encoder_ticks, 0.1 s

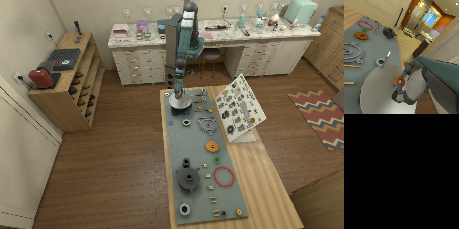R joints 81 33 106 3 16, 173 -588 1026, 17 -2 -98, -8 -100 0, 14, tips 18 26 107, 17 66 108, 7 45 63. Torso joints 721. Base. Camera 455 -1424 1921, -24 58 -78, 93 38 0
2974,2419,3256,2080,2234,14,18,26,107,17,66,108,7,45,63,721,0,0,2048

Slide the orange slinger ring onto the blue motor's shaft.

2974,2435,3253,2070,2234,0,17,37,102,20,53,102,7,44,63,720,0,0,2048
